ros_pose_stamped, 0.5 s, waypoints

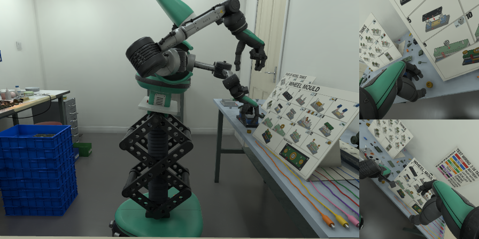R 331 -344 1125, 1 0 -100, 97 26 1, 68, tips 15 5 124, 23 88 125, 6 88 125, -10 40 66, -21 39 59. L 424 -129 857, 1 1 -100, -97 -26 -1, 29, tips 15 -25 124, 24 -69 126, 6 -69 125, -10 -41 66, -21 -39 60. Base. Camera 60 -1244 1164, 2 97 -26, 100 -2 2
right_pose: {position: {x: 0.3307, y: -0.3444, z: 1.1254}, orientation: {x: 0.608, y: 0.794, z: 0.003, w: 0.003}}
right_gripper: {position: 0.0683}
right_thumb: {thumb_x: 0.0150, thumb_y: 0.0048, thumb_z: 0.1245}
right_index: {index_x: 0.0234, index_y: 0.0880, index_z: 0.1255}
right_middle: {middle_x: 0.0060, middle_y: 0.0881, middle_z: 0.1249}
right_ring: {ring_x: -0.0100, ring_y: 0.0403, ring_z: 0.0660}
right_little: {little_x: -0.0209, little_y: 0.0391, little_z: 0.0593}
left_pose: {position: {x: 0.4240, y: -0.1289, z: 0.8572}, orientation: {x: -0.792, y: 0.610, z: 0.001, w: 0.007}}
left_gripper: {position: 0.0294}
left_thumb: {thumb_x: 0.0148, thumb_y: -0.0246, thumb_z: 0.1245}
left_index: {index_x: 0.0239, index_y: -0.0690, index_z: 0.1258}
left_middle: {middle_x: 0.0060, middle_y: -0.0690, middle_z: 0.1252}
left_ring: {ring_x: -0.0100, ring_y: -0.0406, ring_z: 0.0658}
left_little: {little_x: -0.0209, little_y: -0.0387, little_z: 0.0596}
base: {forward: 0.0000, left: 0.0000, turn_left: 0.000}

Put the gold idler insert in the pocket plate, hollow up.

right_pose: {position: {x: 0.3310, y: -0.3444, z: 1.1252}, orientation: {x: 0.608, y: 0.794, z: 0.003, w: 0.003}}
right_gripper: {position: 0.0680}
right_thumb: {thumb_x: 0.0150, thumb_y: 0.0050, thumb_z: 0.1245}
right_index: {index_x: 0.0233, index_y: 0.0879, index_z: 0.1255}
right_little: {little_x: -0.0209, little_y: 0.0387, little_z: 0.0593}
left_pose: {position: {x: 0.4273, y: -0.1374, z: 0.8106}, orientation: {x: -0.792, y: 0.610, z: 0.001, w: 0.007}}
left_gripper: {position: 0.0296}
left_thumb: {thumb_x: 0.0146, thumb_y: -0.0247, thumb_z: 0.1245}
left_middle: {middle_x: 0.0060, middle_y: -0.0684, middle_z: 0.1251}
left_ring: {ring_x: -0.0100, ring_y: -0.0406, ring_z: 0.0650}
left_little: {little_x: -0.0206, little_y: -0.0388, little_z: 0.0598}
